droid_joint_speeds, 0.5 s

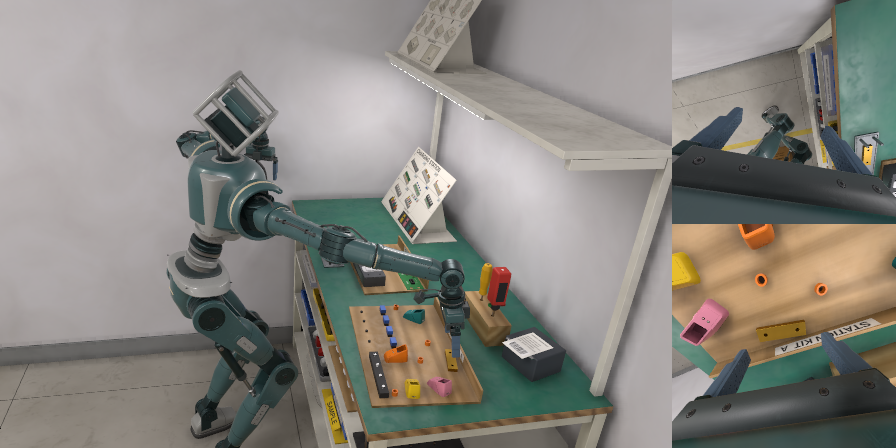R joints 105 76 -122 45 -74 72 -4, 404 -721 78, 13 -7 -99, 49 87 0, 99. L joints 141 96 -122 127 -83 107 -101, 299 398 183, 1 0 -100, 72 -70 1, 110. Torso joints 340. Base. Camera -517 -1651 997, 45 78 -42, 88 -48 5

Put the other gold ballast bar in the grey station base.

[-0.11, -0.03, 0.00, -0.07, 0.09, -0.07, -0.04, 0.10, 0.00, 0.00, 0.00, 0.00, 0.00, 0.00, 0.00, 0.00, 0.000, 0.000, 0.000, 0.000]
